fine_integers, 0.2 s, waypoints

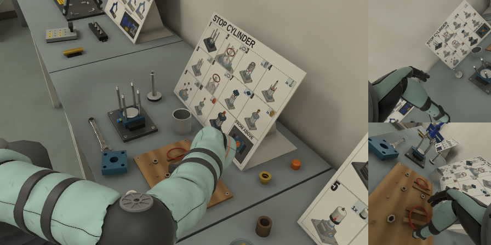R 522 -221 49, 0 0 -100, 44 90 0, 67, tips 13 0 105, 20 79 105, 5 79 105. L 415 276 313, 0 0 -100, -100 0 0, 81, tips 13 10 103, 18 -89 104, 3 -90 105. Camera 221 -711 687, 36 68 -64, 88 -47 0
52215,-22097,4884,-7111,-30561,44,6677,1302,-34,10459,2048,7917,10532,522,7888,10523,41503,27605,31341,22209,-22185,-7,8060,1270,1035,10330,1783,-8905,10425,343,-8954,10525

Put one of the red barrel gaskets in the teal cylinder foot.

52231,-22027,4324,-7109,-30572,-82,6691,1296,-45,10453,2056,7927,10528,523,7904,10521,41480,27591,31356,22217,-22172,8,8060,1270,1035,10330,1783,-8905,10425,342,-8955,10525
